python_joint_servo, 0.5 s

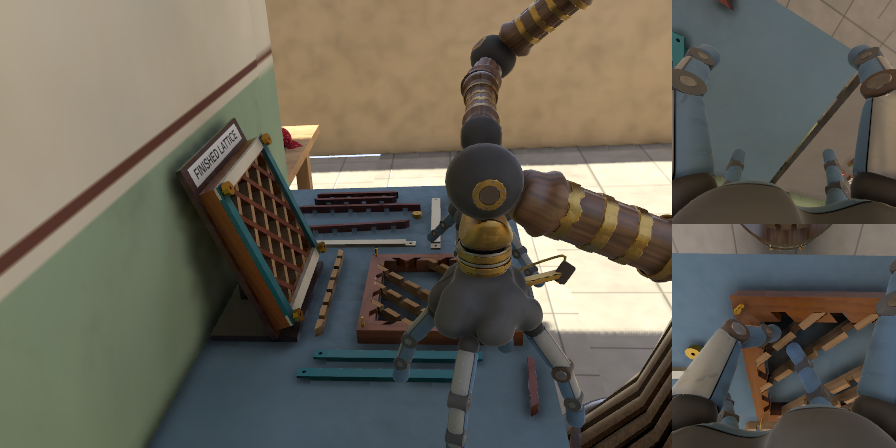R joints 35 54 -115 111 47 -85 42, 445 -7 37, 0 -1 -100, 71 71 0, 19, tips 0 -19 178, 146 0 158, 0 19 179, -145 0 159. L joints 96 35 -77 112 38 -115 -24, 479 562 170, 0 0 -100, -94 34 0, 195, tips 0 110 179, 110 0 179, 0 -110 179, -110 0 179. Torso joints 509. Base. Camera 527 1216 713, 16 -89 -42, -99 -14 -9
right.servo_j([0.614, 0.937, -2.000, 1.943, 0.827, -1.478, 0.726])
right.gripper.move(0.019)
right.move_thumb(0.000, -0.019, 0.178)
right.move_index(0.146, 0.000, 0.158)
right.move_middle(0.000, 0.019, 0.179)
right.move_ring(-0.145, 0.000, 0.159)
left.servo_j([1.675, 0.615, -1.335, 1.947, 0.665, -2.010, -0.412])
left.gripper.move(0.195)
left.move_thumb(0.000, 0.110, 0.179)
left.move_index(0.110, 0.000, 0.179)
left.move_middle(0.000, -0.110, 0.179)
left.move_ring(-0.110, 0.000, 0.179)
torso.move(0.509)
base.move(0.000, 0.000, 0.000)

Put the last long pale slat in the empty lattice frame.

right.servo_j([0.656, 0.973, -1.903, 1.968, 0.872, -1.512, 0.735])
right.move_ring(-0.146, 0.000, 0.158)
